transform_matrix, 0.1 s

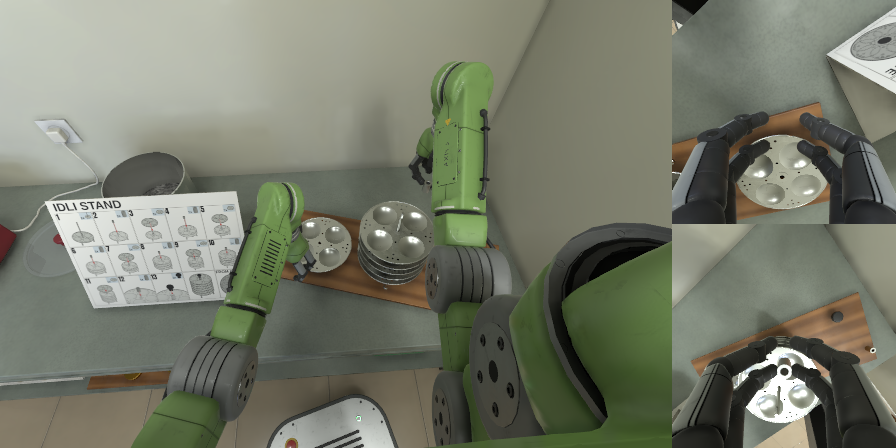R 512 -401 266, 11 -12 -99, -79 -61 -2, 12, tips 18 -14 146, 18 14 146, -18 15 147, -18 -15 147. L 488 -39 84, -2 3 -100, 76 65 0, 33, tips 18 25 147, 18 -25 147, -18 -24 146, -18 24 147. Base. Camera 102 -25 810, 54 -18 -82, -32 -95 0
right matrix: 0.598 -0.793 0.114 0.512 -0.784 -0.609 -0.123 -0.401 0.167 -0.016 -0.986 0.266; gripper: 0.012; thumb: 0.018 -0.014 0.146; index: 0.018 0.014 0.146; middle: -0.018 0.015 0.147; ring: -0.018 -0.015 0.147
left matrix: -0.645 0.763 -0.024 0.488 0.763 0.646 0.030 -0.039 0.039 0.001 -0.999 0.084; gripper: 0.033; thumb: 0.018 0.025 0.147; index: 0.018 -0.025 0.147; middle: -0.018 -0.024 0.146; ring: -0.018 0.024 0.147
base: 0.000 0.000 0.000

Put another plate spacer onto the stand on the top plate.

right matrix: 0.724 -0.675 0.139 0.501 -0.666 -0.738 -0.111 -0.375 0.177 -0.013 -0.984 0.275; middle: -0.018 0.008 0.145; ring: -0.018 -0.009 0.145
left matrix: -0.646 0.763 -0.024 0.488 0.763 0.646 0.030 -0.039 0.038 0.001 -0.999 0.084
